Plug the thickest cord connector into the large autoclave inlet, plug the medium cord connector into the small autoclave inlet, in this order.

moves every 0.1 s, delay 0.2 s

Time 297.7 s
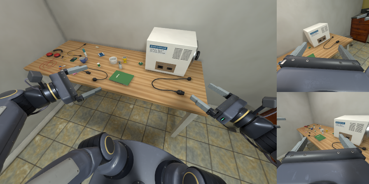C551 R561576318445507583583503555110e571537203 L450569328573515566560533427110e446538225

hold
B501502500
B503508499
B506517499
B510527498
B513535498
B516542497
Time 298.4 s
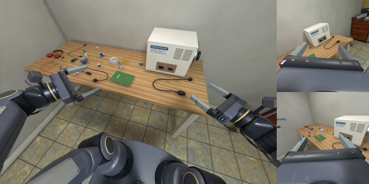C551 R561576318445507583583503555110e570537204 L449569328573515567560533427110e445538226

B518549497
B520554497
B523561496
B525565496
B525567495
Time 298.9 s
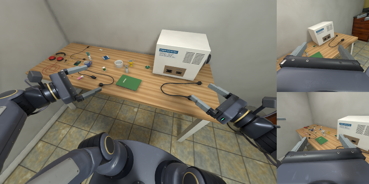C551 R561576318445507583583503555110e570537203 L450569328573515566560533427110e445538226

B525568495
B526571495
B526569496
B525566496
B524563496
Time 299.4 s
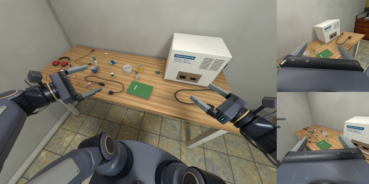C551 R561576318445507583583503555110e571537203 L450569328573515566560533427110e446538225

B522559496
B521554496
B518547497
B515542497
B512534498
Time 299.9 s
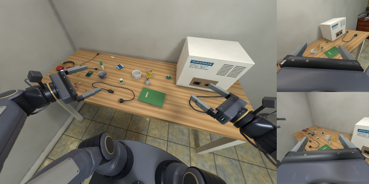C551 R561576318445507583583503555110e571537203 L450569328573514566560533427110e446538225

B509525498
B506516499
hold
hold
hold
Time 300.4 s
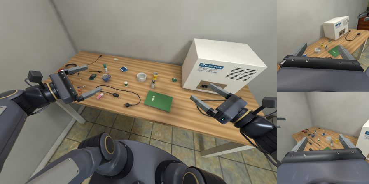C551 R561576317445507583583503555110e571537203 L450569328573515566560533427110e446538225

hold
hold
R517502510497507500500
R536504520495514501495
R547505525493519502500
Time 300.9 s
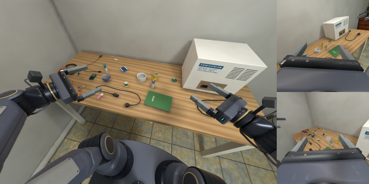C551 R563576319447508585585504553110e571536203 L450569328573514566560533427110e446538225

R546505525493519501493
R546505524493519501500
R546506523494519501497
R547506523494519501500
R546505523493519501500
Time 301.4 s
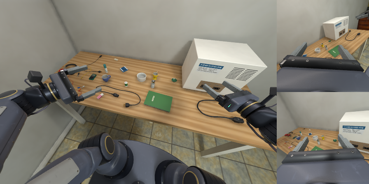C551 R588579333479519596598510519100e573534211 L450569328573515566560533427110e446538225

R547506521493519501500
R547507518493519502495
R544508514494519502500
R542508511494519503500
R540509508494518504500
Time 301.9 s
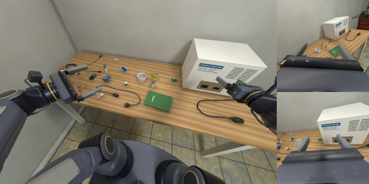C551 R610582342507529595598513489095e577532222 L450569328573515566560533427110e446538225

R541509505494519504495
R540510503495519504500
R540511501495519505500
R539512500495518505500
R539512499495518504495
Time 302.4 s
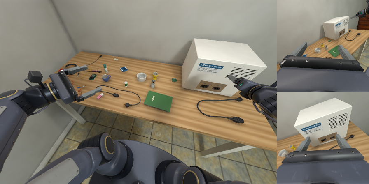C551 R632589345536541584587518454090e580531231 L450569328573515566560533427110e446538225

R538513497494518504500
R534514494494518505500
R531515492495518506500
R527515491495518506496
R525517489495518507500
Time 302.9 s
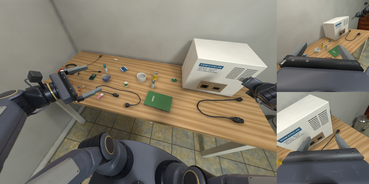C551 R649596344554552567569519430085e584532242 L450569328573515566560533427110e446538225

R523518487495518507497
R522518486495517507500
R521518485494518507500
R519519484494518507500
R517521483494517507495
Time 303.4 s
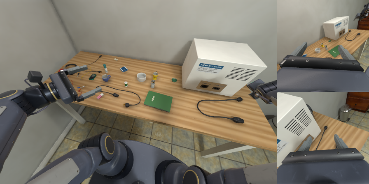C551 R661605338564564543541519411078e588535251 L450569328573515566560533427110e446538225

R513520483495516508500
R510520482495517509500
R507520481494517509500
R505520481494516509496
R503520481494516509500
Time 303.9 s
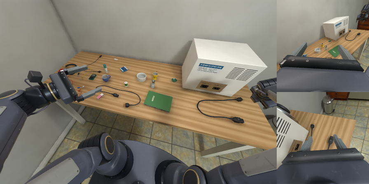C551 R667616329562577516510513401073e592539260 L450569328573515566560533427110e446538225

R503521482494516509500
R502522485494515509500
R502526489494514508500
R503536497496509505500
R504547504499504502497
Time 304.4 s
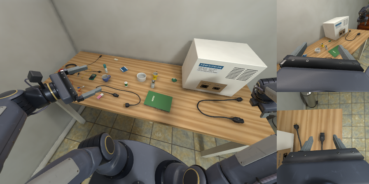C551 R669627321550586492482501402069e597545269 L450569328573515566560533427110e446538225

R505554510
R504550513
R502531509
R500511503
hold
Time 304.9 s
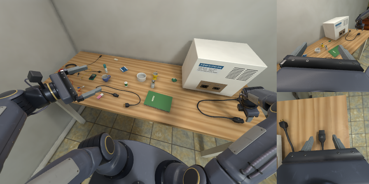C551 R671651325548587489478500402066e602556280 L450569328573515566560533427110e446538225

hold
R499498500
hold
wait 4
R499498499
hold
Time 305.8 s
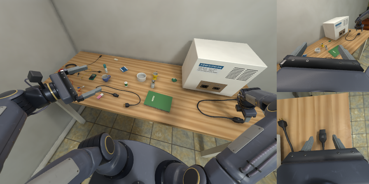C551 R671651326549587489479500402066e602556281 L450569328573515566560533427110e446538225

hold
hold
R501510499
R502522500500501499500
R503528500
R502526501500502500491
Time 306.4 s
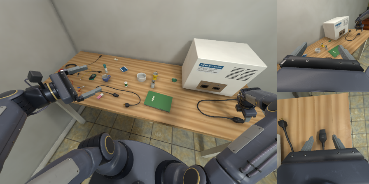C551 R672653326549587489479500402066e603558282 L450569328573515566560533427110e446538225

R501521499
R500518499500500500483
R500514499
R499514499
R500508499
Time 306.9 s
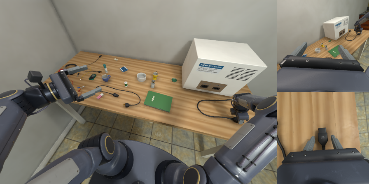C551 R672665326549587488477500403049e605565287 L450569328573515566560533427110e446538225

hold
hold
R499498500500500500460
R499498500500500500460
R499499500500500500460
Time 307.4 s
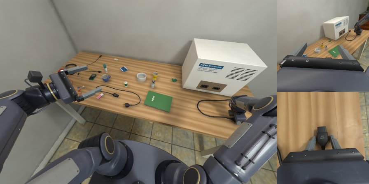C551 R673668326549586488477500403049e606566288 L450569328573515566560533427110e446538225

R499499499500500500460
R499499499500500500490
R499499499500500500490
R499499499500500500490
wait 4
R499478500501501500500
R497457500501500500500
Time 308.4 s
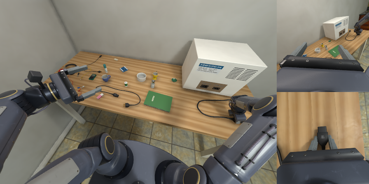C551 R672668326549587488477500403034e606566288 L450569328573515566560533427110e446538225

R492449502501494500500e488470480
R487457503500487502500e488472479
R484461504499483502500e490473475
R483462505500482503500e492475472
R482464505500482503500
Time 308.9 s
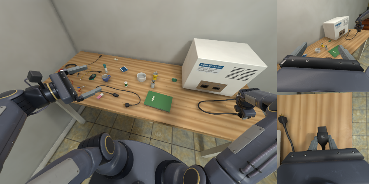C551 R668647327549587495491500400034e601553277 L450569328573515566560533427110e446538225

R481467506500481503500
R480472509500481503500
R481478513500482503500
R482484517500481502500
R484491519501481500500
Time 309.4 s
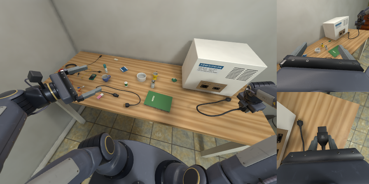C551 R659632332544589510524500403034e598544266 L450569328573515566560533427110e446538225

R485497520501481500500
R485501522501482500500
R485504525501481500500
R485507527501481499500
R485508527501481499500
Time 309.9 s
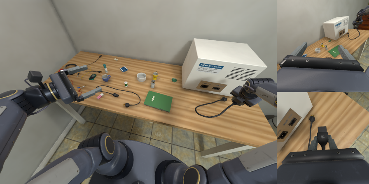C551 R651631343538589525555500416034e599544264 L450569328573515566560533427110e446538225

R484509527501481499500
R483509526501481500500
R482510524501482500500
R480512523501482499500
R477514523501481499500
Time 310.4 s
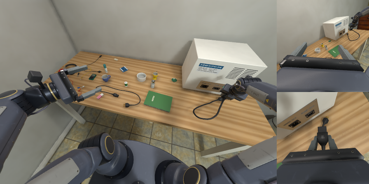C551 R643636356529588537579500439034e603549268 L450569328573515566560533427110e446538225

R475514521502481500500
R475515520502481500500
R477516519502482500500
R480516519501484500500
R488514519501489500500
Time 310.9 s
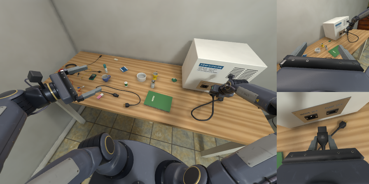C551 R631644368516587547595500468034e608556273 L450569328573515566560533427110e446538225

R496511519
R501510519
R503510518
R502506511
hold
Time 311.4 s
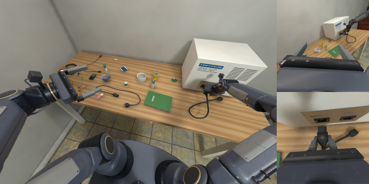C551 R629651378511587549597500477034e610565280 L450569328573515566560533427110e446538225

hold
hold
hold
hold
R501498502499499500500
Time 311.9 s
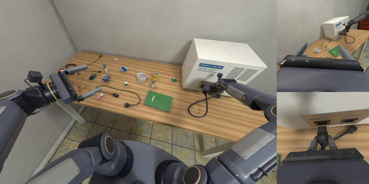C551 R629652379511586549597500477034e610566281 L450569328573515566560533427110e446538225

R503497504
R503498505
R501498505
hold
hold
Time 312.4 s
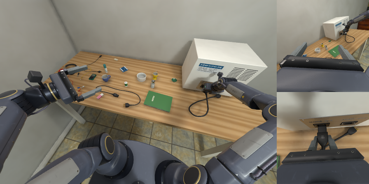C551 R630652381511587548598500478034e611568283 L450569328573515566560533427110e446538225

hold
R500499500
R500500502
R500500503
R500499503
hold
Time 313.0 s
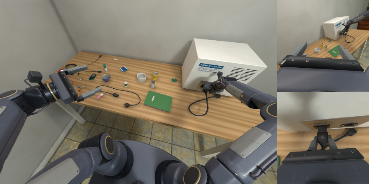C551 R630652382511587548598500478034e611568284 L450569328573515566560533427110e446538225

R500499501
hold
hold
R500498502
R501498505501499500500
R501498508
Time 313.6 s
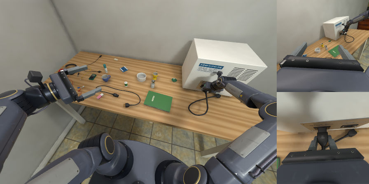C551 R630652383511587548598500478034e611569284 L450569328573515566560533427110e446538225

R502497510502500499500
R502497512
R502496511
R503496512503500500500
R503496514
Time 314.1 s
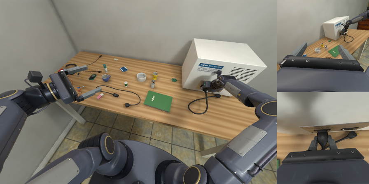C551 R631652386511587548598500478034e611571287 L450569328573514566560533427110e446538226

R503496514504500499500
hold
hold
hold
R502496512
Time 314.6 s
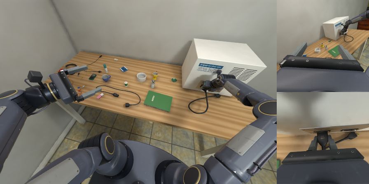C551 R631652387511587548598500478034e611572288 L450569328573514566560533427110e446538226

R502496513
hold
hold
R501497508
R500498504503499499500
R499499500501499499500
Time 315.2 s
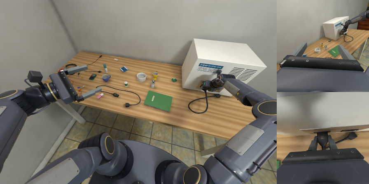C551 R631652387511587548598500478034e611573288 L450569328573514566560533427110e446538226

R498500497500500500500
R498500497
hold
hold
R498500497499499500527
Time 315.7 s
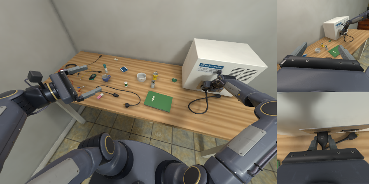C551 R631652386511587549598500478034e611571286 L450569328573515566560533427110e446538225

Re497497501
hold
hold
R499499497500500500500
hold
hold
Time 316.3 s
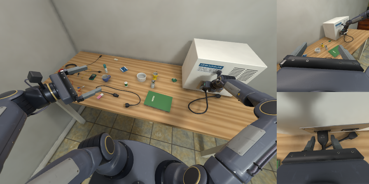C551 R631652386511587549598500478061e610571286 L450569328573515566560533427110e446538225

hold
R498493496
R497482491
R497473487
R496470486
R496470486
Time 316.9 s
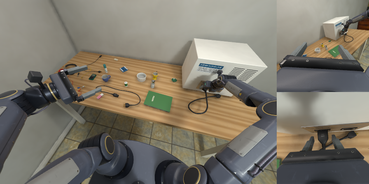C551 R631648383511587549598500478061e610566283 L450569328573515566560533427110e446538225

R495471486
R497477488
R498488494
hold
hold
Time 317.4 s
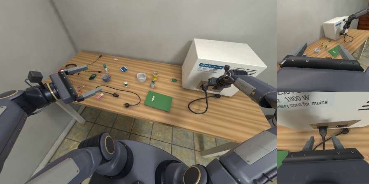C551 R629635377511587549598500478061e608559276 L450569328573515566560533427110e446538225

hold
R493490479499504501500 L499513509497505505494
R487481458497509501500 L498526519494510510488
R484475447496511501500 L497534524493513513500
R483477448496511502503 L497533523493512513482
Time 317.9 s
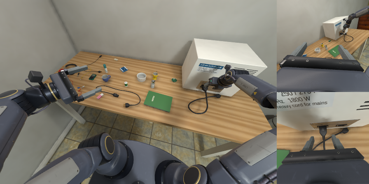C551 R627632372512587547597500475061e605552270 L449572330575520563555533423110e441535232

R484478448496511502500 L498533524493512514500
R484477446496512502504 L497533524493512514489
R484478448496511502500 L496532523493512513500
R484477447496511502504 L497532523493512513494
R484477447496511502500 L497533523493512514500
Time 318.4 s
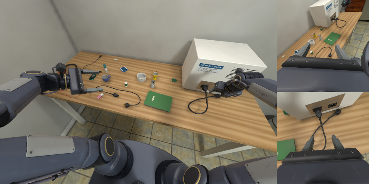C551 R620621346519590539590500456065e594538250 L448590343580545541528532410086e431530258

R484478449496511502500 L496533524493512514494
R490487468497507502500 L496531523493511513500
R496495486 L496532523493511513494
L496532524493512514500
L496532524493513514494
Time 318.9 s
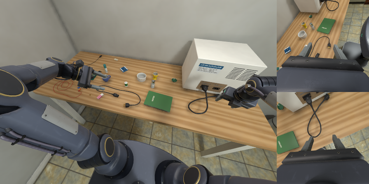C551 R614612325522593531582500443066e584532235 L447607356573567517501523403069e428533283

L495531523493512514500
L495532523493512514495
L495533521494511513500
R500499499 L497536520494510511500
L499542520496506507500
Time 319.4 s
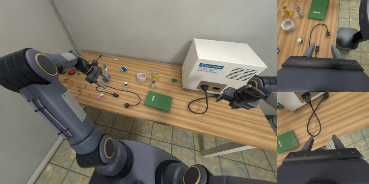C551 R614612325521593530582500443066e583532235 L444623368556583492476507403057e429541306

L501548520
L502552518501500501500
L503550515
L503531509
hold
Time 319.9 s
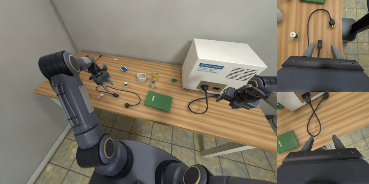C551 R614612325521593530582500443066e583532234 L444647378547586484468500405057e430555324

hold
hold
L500499499
hold
hold
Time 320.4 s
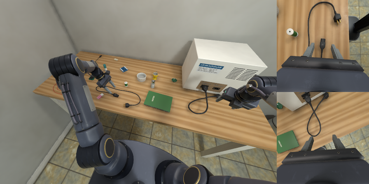C551 R614612325521593530582500443066e583532234 L444653380547587484468500405057e430556326

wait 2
L501510498500501500500
L502520497500501500497
L502526497499501500500
L501524498500501500500
L500519499
L500516499500500500485
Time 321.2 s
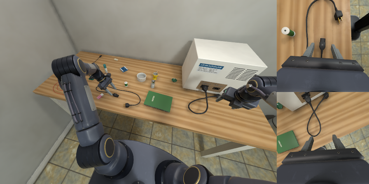C551 R614612325521593530582500443066e583532234 L445660379547587483467500406054e430561330

L500514499
L500513499
L500508499
hold
hold
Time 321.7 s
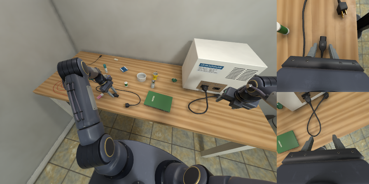C551 R614612324521593530582500443066e583532234 L445669379547586483467500406039e429565332

L500499499500500500460
hold
hold
hold
hold
hold
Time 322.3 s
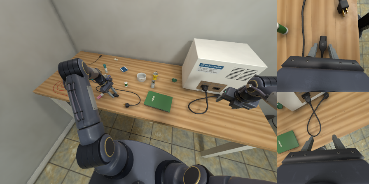C551 R614612324521593530582500443066e583532234 L445669379547586483467500406025e429565333

hold
hold
L500477499501500500500
L501455498
L503443495501497498500
L507445492500494496500
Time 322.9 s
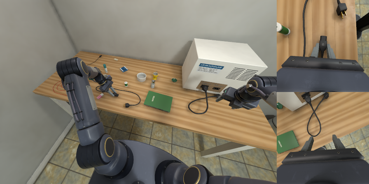C551 R614612324521593530582500443066e583532234 L445660379547587484467500406025e430560329

L509445491499493495500
L510445490499493495500
L509446490499492494500
L509444490499492494500
L509445490499492494500
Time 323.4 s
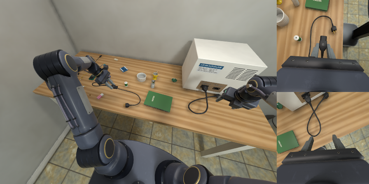C551 R614612325521593530582500443066e583532234 L449633375555583490479502402025e430546314

L510445490499492494500
L510445490500492495500
L509446490500492495500
L509445490499492494500
L509446490499492494500
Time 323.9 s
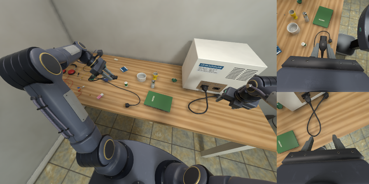C551 R614612325521593530582500443066e583532235 L454605370564577498493503400025e430536298

L510445490500493495500
L510445490500492495500
L511445490499492494500
L512446490499492494500
L514444490500493492500
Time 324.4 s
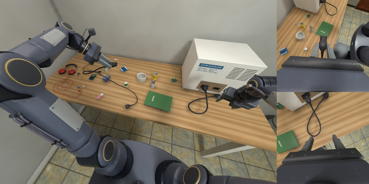C551 R614612325521593530582500443066e583532235 L459577366571570507508501400025e429532285

L514446490501494490500
R500500499 L516445491503496488500
L517446491504497486500
L518444491504497485500
L519445490504497485500
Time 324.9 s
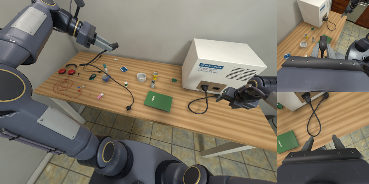C551 R614612325521593530582500443066e584532235 L467549362581556516518502402025e428531276

L519445491504497485500
L520445491504497484500
L520444491504497484500
R500499499 L520444490504497484500
L519444490505497484500
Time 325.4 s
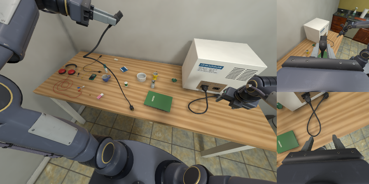C551 R614612325521593530582500443066e584532235 L477521358592532523524503403025e427531272

L519444490505497484500
L519445490504497485500
L519445490504497485500
L518444490504497484500
L518445490504497484500
